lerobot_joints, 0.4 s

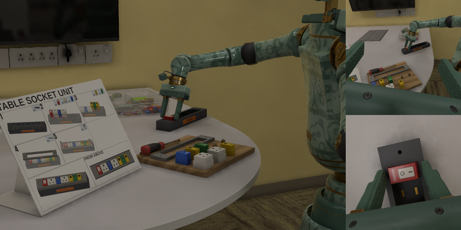R joints 77 54 -71 75 -109 77 -66, 615 -343 51, 22 35 -91, 85 -53 0, 52. L joints 33 47 79 140 -77 117 -42, 220 306 445, 53 -85 -7, -82 -48 -30, 110. Torso joints 229. Base. Camera 608 1715 545, 0 -97 -23, -100 0 0
{"right_j1.pos": 77.1, "right_j2.pos": 54.4, "right_j3.pos": -70.6, "right_j4.pos": 74.6, "right_j5.pos": -108.5, "right_j6.pos": 77.4, "right_j7.pos": -65.7, "right_grip.pos": 47, "left_j1.pos": 33.4, "left_j2.pos": 46.7, "left_j3.pos": 78.9, "left_j4.pos": 139.7, "left_j5.pos": -76.6, "left_j6.pos": 116.8, "left_j7.pos": -41.9, "left_grip.pos": 100, "t1.pos": 229.2, "forward.pos": 0.0, "left.pos": 0.0, "turn_left.pos": 0.0}

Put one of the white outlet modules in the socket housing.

{"right_j1.pos": 78.4, "right_j2.pos": 55.1, "right_j3.pos": -70.7, "right_j4.pos": 76.0, "right_j5.pos": -108.9, "right_j6.pos": 78.9, "right_j7.pos": -65.0, "right_grip.pos": 47, "left_j1.pos": 33.4, "left_j2.pos": 46.7, "left_j3.pos": 78.9, "left_j4.pos": 139.7, "left_j5.pos": -76.6, "left_j6.pos": 116.8, "left_j7.pos": -41.9, "left_grip.pos": 100, "t1.pos": 229.2, "forward.pos": 0.2, "left.pos": 0.0, "turn_left.pos": 0.0}
